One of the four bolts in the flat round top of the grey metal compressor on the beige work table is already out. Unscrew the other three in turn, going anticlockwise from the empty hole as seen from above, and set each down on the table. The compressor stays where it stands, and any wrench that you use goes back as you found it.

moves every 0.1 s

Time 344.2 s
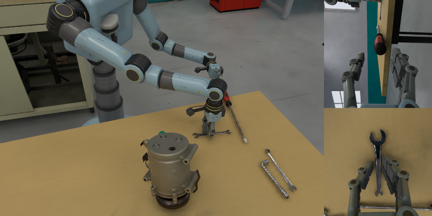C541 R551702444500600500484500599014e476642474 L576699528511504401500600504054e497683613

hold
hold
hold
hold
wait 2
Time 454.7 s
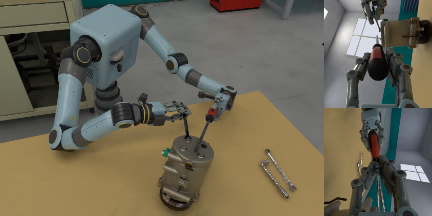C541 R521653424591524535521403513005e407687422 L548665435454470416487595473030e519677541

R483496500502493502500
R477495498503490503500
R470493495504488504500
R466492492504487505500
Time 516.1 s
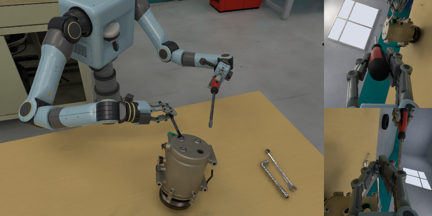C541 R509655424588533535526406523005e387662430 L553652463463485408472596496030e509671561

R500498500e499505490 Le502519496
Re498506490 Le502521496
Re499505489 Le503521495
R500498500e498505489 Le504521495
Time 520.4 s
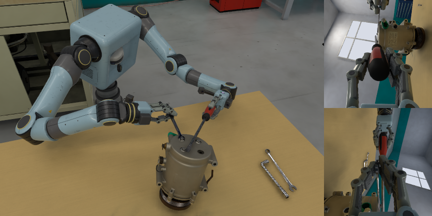C541 R509655424588532534525406523005e386669418 L545665437449476417484597482030e518679541

L499504499
hold
hold
hold
R499499501501500500500 L499499499501500499500
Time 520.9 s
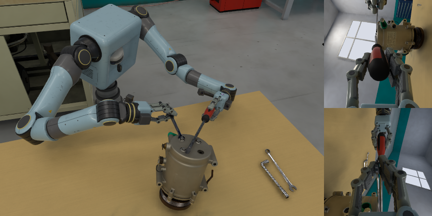C541 R509655424588532534525406523005e386669418 L545666436449476417484597482030e519678541

R499499502501500499500 L498499497
R498499502502500498500 L498499496
R498499502503500497500 L498499497
R497499502503500497500
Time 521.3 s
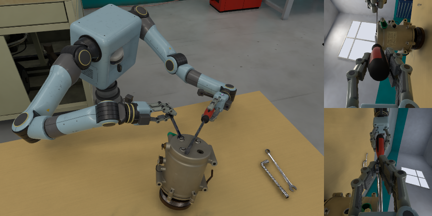C541 R508655424589529535523405521005e384667417 L544666435449476417484597482030e519677540

R497498502503500497500
R498499501502500498500 L500500499502500499500
R499499501502500499500
hold
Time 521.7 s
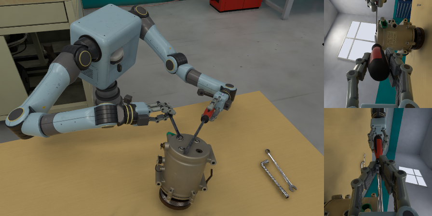C541 R508655425590525536520404518005e380662417 L544666435449477417485597482030e519676540

hold
hold
R500499500500500500510
R500498500500500500507
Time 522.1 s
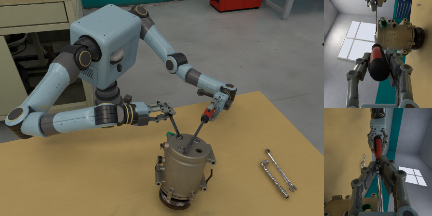C541 R507655425590525536520404518007e380662417 L544666435449477417485597482030e519676540

R500497501
hold
R500498501
R501499501
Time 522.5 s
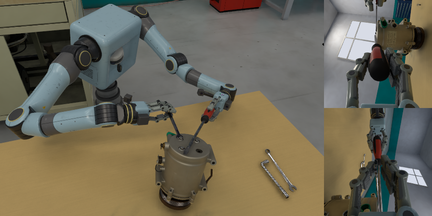C541 R508654425590526536520404518013e381662417 L544666435449477417485597482030e519677540

R504500502
R509502503501499500500
R512503504
R512503505
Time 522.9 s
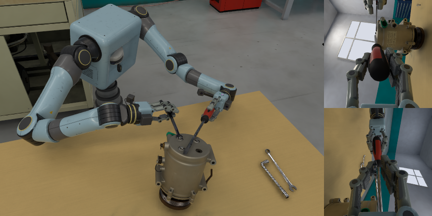C541 R510655426589525537520404517013e388674419 L544666435449477417485597482030e519677540

R507501504
R502500502500499500487
R500500500
hold
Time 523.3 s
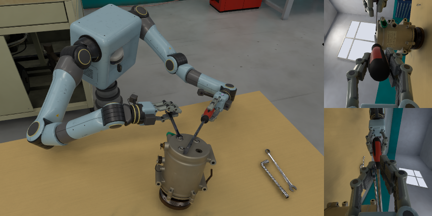C541 R512655427589525538520404518009e392678419 L544666435449477417485597482030e519677540

R499501500
R499501500
hold
hold
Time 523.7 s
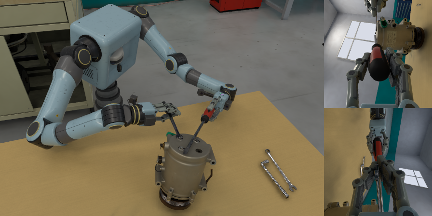C541 R512656427589525538520404517000e392678420 L544666435449477417485597482030e519676540

hold
hold
R499499500502501500500
R499499500504501501500
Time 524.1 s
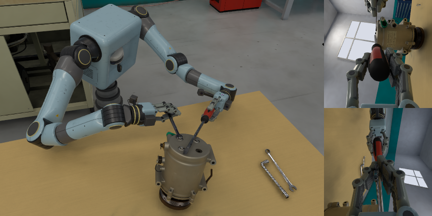C541 R512656427589525538520403517000e392678419 L544666435449477417485597482030e519676540

R497499500504499501500
R495498499503497501500
R493498499502495502500
R491498499502493502500
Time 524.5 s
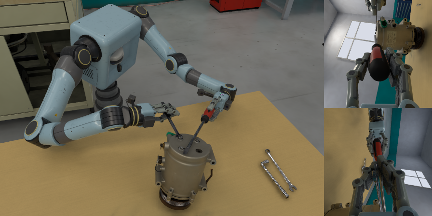C541 R511656426587525542521403513000e391677419 L544666435449477417485597482030e519677540

R490497499502492502500
R489497498502492502500
R489497498501492502500
R489497498501492502500
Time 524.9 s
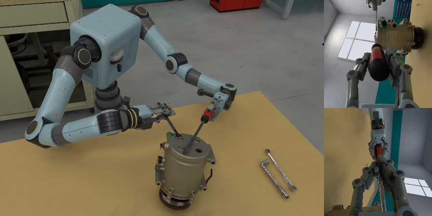C541 R507655425581526552523403513000e392676418 L544666435449477417485597482030e519676540

R489497499501492502500
R489497498501492501500
R490497498500493501500
R491497497500493501500
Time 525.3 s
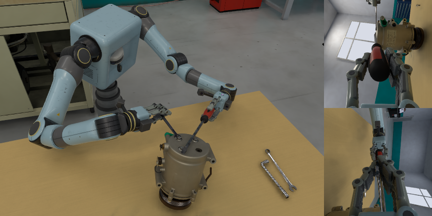C541 R503654425575527560523404514000e395676418 L544666435449478417485597483030e519677540

R491496497500495501500
R492497497500496500500 L502500500
hold
hold
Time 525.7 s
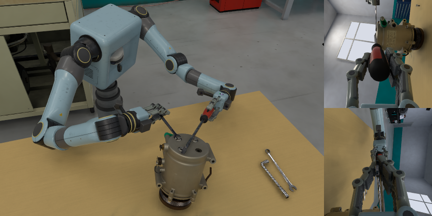C541 R501654424572527564523404516000e398677418 L544665435448478417486597483030e519676540

hold
R498499499499502500500
R501500500499504499500
R505501501499506499500
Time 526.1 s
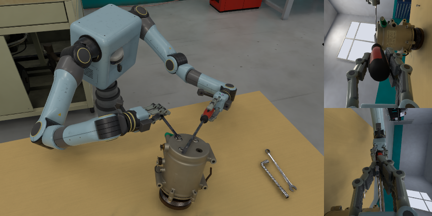C541 R502654424574528562523404516000e396677418 L544666435448477417485597483030e519676540

R507501501499507498500 L501500500502499500500
R507501501499507498500
R506500500499506498500
R504500499 L500500500
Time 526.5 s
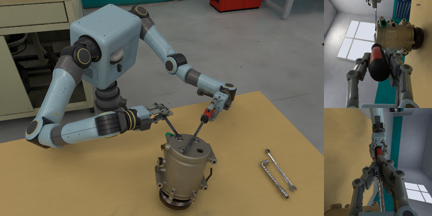C541 R505654425580526554521404515000e393675418 L544666435449478417485597483030e518677540

R503499497500502500500
R501499497
hold
R500499499
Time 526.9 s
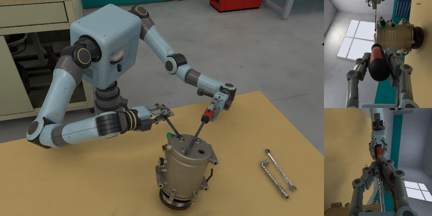C541 R506654424580527554522404515000e393676418 L544666435450478416485597483030e518678540

L500499501
hold
hold
L499499500
R500499500
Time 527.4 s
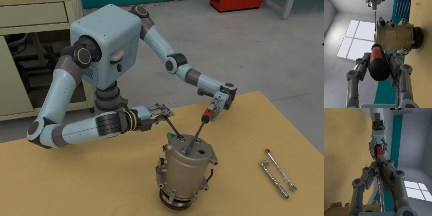C541 R506654424580527554522404515000e394676418 L545666435449478417485597483030e518677540

R502498501499501500500
R503497502499502499500
R504497502499503499500
R503498500500503499500
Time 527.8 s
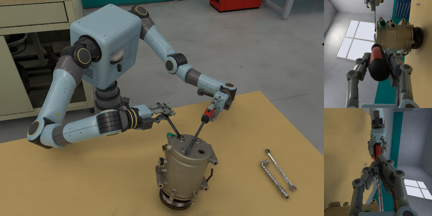C541 R507653424582527551522404515000e394676418 L544666435449478417485597484030e519677540

R503499498
R502499497
hold
hold
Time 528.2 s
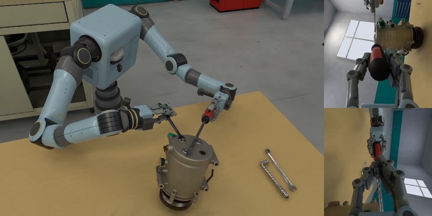C541 R508653423582526550521403515000e395677418 L545666435450478416485597484030e518677540

hold
hold
R498499500501499502500
R495498499501497503500
R493497499502495503500
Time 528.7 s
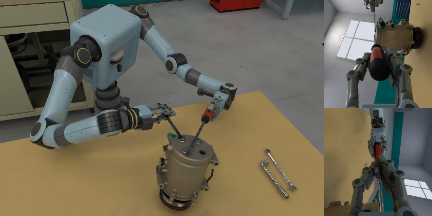C541 R507653423581527552523404515000e396677418 L545666435449478417485598484030e518677540

R492497499502494502500
R491498499501493501500
R489498499501493501500
R487499499501492501500
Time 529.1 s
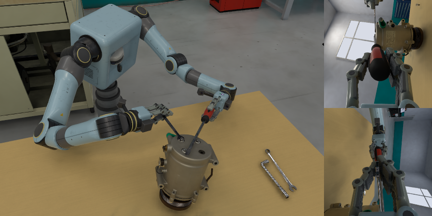C541 R504653423576528559524404515000e399677418 L544666435449478417485598484030e518677540

R485498498501492501500
R483497497501491500500
R482497496501492501500 L503501500
R483497496500492501500
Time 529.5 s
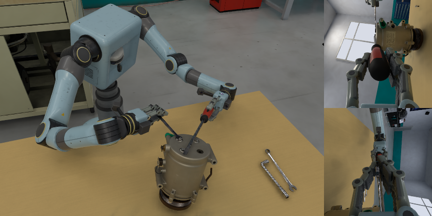C541 R499652422568528568523404516000e400677418 L544665435448478417486598484030e518677540

R484496495500493501500
R485496494
R486495493500497501500
R487496493
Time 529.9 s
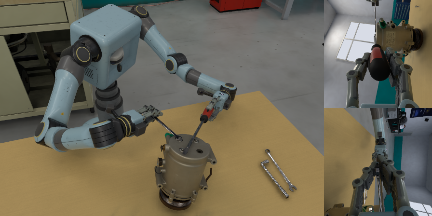C541 R495651420564528571523404518000e400676417 L544665435448478418485598484030e519677540

R489496494 L503501499
R492497496
hold
hold
hold
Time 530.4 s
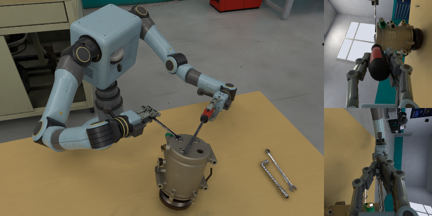C541 R493651419564529572523404518000e399674416 L544666435448478417485597483030e519677540

R494497497
R491496494499500500500
R488495491499500501500
R487495490
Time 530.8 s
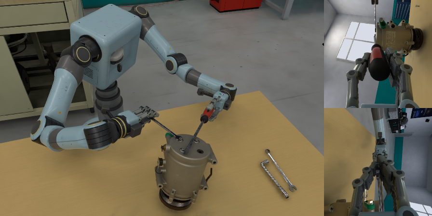C541 R491650417564529571524405518000e398673416 L544666435448478417485597483030e519677540

R487494489
R487494489
R489494489499500501500
R491495490
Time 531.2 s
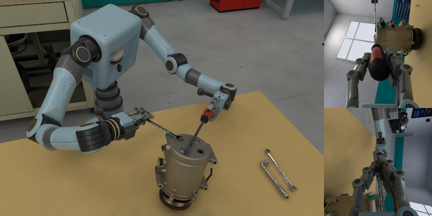C541 R487648413563530571524405518000e396670415 L544666435448478417485597483030e519677540

R494497494
hold
hold
L502500500
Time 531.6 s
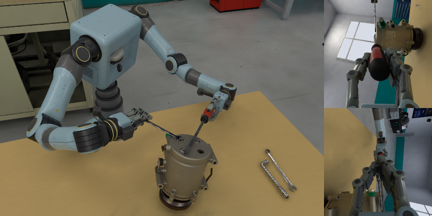C541 R486647411563531571525405519000e396669415 L544666435449478417485597483030e518677540

hold
hold
R497498498
R496497496
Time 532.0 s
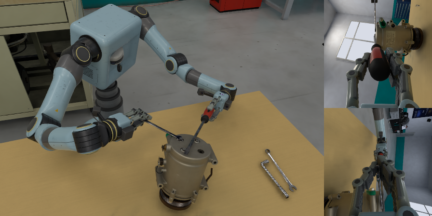C541 R486647411563531571525405519000e396669415 L544666435448478417485597483030e519677540

R495497494500501500500
R495497494
hold
R499498499499501500500
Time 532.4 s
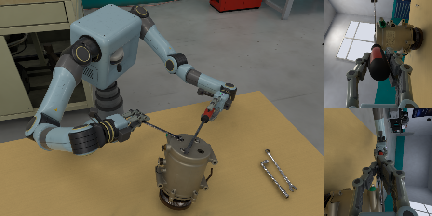C541 R484646409564531571525405519000e396668415 L544666435449478417485598484030e519677540

R501500502
R502500504500501499510
R502499503500501499507
R501498502500500500500
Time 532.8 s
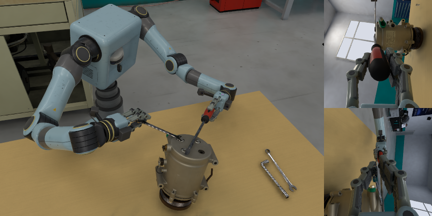C541 R485647410565531570524405519014e394668415 L544666435449478417485598484030e519677540

hold
R500498501
hold
R499497500
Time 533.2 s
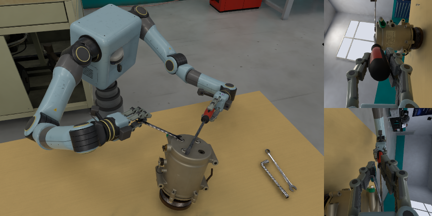C541 R485646410564531570525405519013e395668415 L544666435449478417485598484030e519677540

R497497497500501500500
R494496494
R492496492
R492496492500501499500
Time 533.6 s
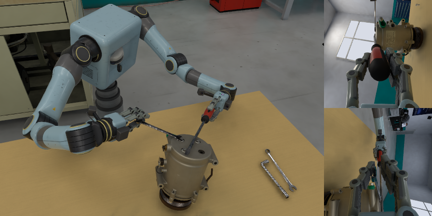C541 R484645408565531569525405519013e394666415 L544666435449478417485598484030e519677540

R495497495
hold
hold
R500500500
hold
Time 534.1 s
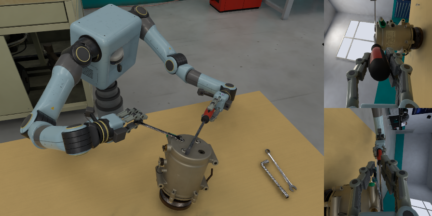C541 R482644406566530569524405519013e393665415 L544666435449478417485597484030e519677540

hold
R501499503
R502499506
R505501510
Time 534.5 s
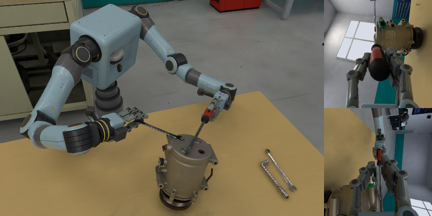C541 R483644408566530569524405519013e392665415 L544666435449478417485597484030e519677540

R507502513499501500500
R508503513
R508503511500502500500
R508502507500501500500
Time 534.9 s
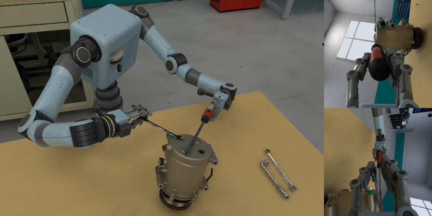C541 R486646412567531567525405519013e391665415 L544666435449478417485598484030e519677540

R507501503
R506500500
R505500499
R503500499
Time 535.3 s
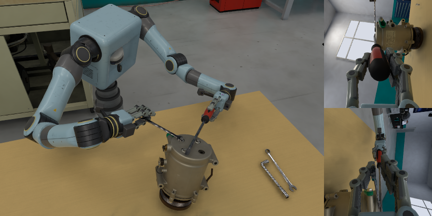C541 R488646412567531568525405519013e394668415 L544666435449478417485598484030e519677540

hold
hold
hold
R498498498
R496497495
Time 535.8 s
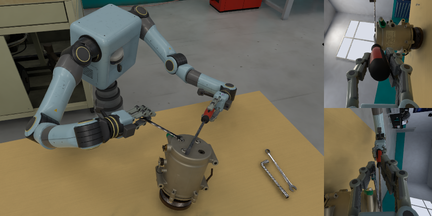C541 R489646412567531568525405519013e395669415 L544666435449478417485598484030e519677540

R494496492
R493496491
R493496490500499500500
R494496490
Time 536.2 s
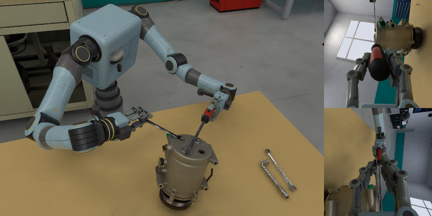C541 R486645408567531568525405519013e396667415 L544666435449478417485598484030e519677540

R495497491
R495497492500499500500
R496498495
hold
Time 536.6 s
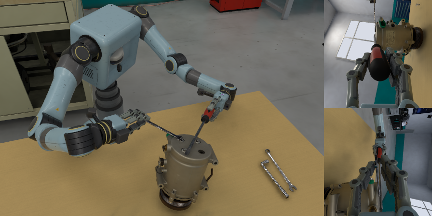C541 R484644405566531569524405519013e398667414 L544666435449478417485597484030e519677540

hold
hold
R501500503500501500500
R502501505
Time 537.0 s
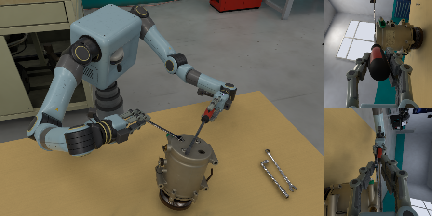C541 R485644405566531568525405519013e398667414 L544666435449478417485598484030e519677540

R504502508500502499500
R505502509499503499500
R506502510
R505502509500502500500
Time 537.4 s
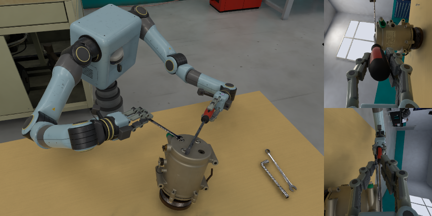C541 R486645408568531566524405519013e394667415 L544666435449478417485598484030e519677540

R503502506500502500500
hold
hold
R500499500
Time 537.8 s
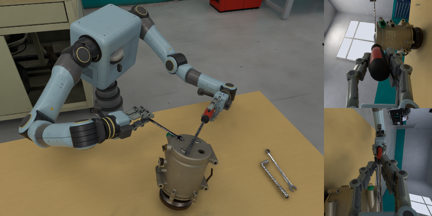C541 R487646410570531565525405519013e391666415 L544666435449478417485598484030e519677540

hold
hold
R499500503
R499500506
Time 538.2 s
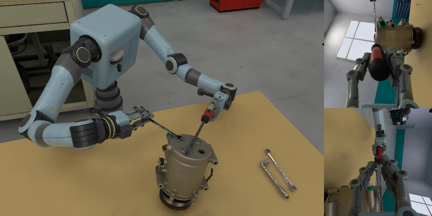C541 R487646410570531565525405519013e391666415 L544666435449478417485597484030e519677540

hold
R500499503500500499487
R500500500500500500500
R500500500499500501500
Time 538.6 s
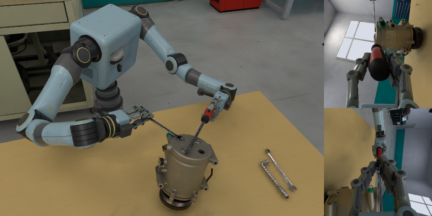C541 R487646411570531565525405519005e389665415 L544666435449478417485598484030e519677540

R499500500498500503500
R499500500497500503500
R500500500497500504500
R500500501497500504500
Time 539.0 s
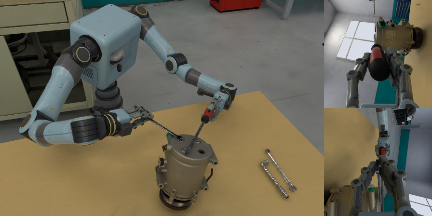C541 R487646411568537563530407522005e392666415 L544666435449478417485598484030e519677540

hold
hold
hold
R498499499500499501500
R497498497500498501500
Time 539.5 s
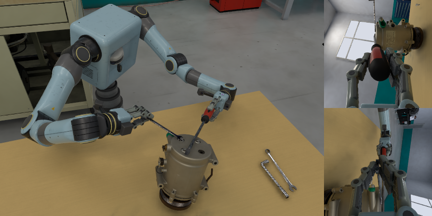C541 R487646411567539563531408523005e393666415 L544666435449478417485598484030e519677540

R495497494500497501500
R494497492
R493496491
R492496490499501500500
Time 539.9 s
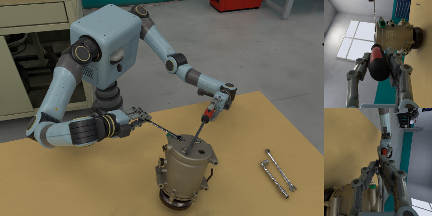C541 R485646409565539566531408524005e397667414 L545666435449478417485598484030e519677540

R492496489
R493496488499502500500
R493496487
R493496486499502501500
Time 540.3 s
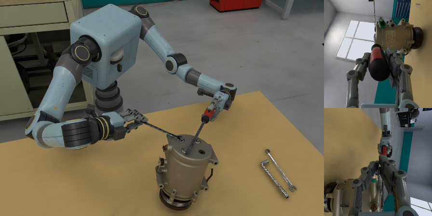C541 R482644404565539565530408525005e397665414 L544666435449478417485598484030e518677540

R494496487
R496496487
R497496489
R498497492499501500500
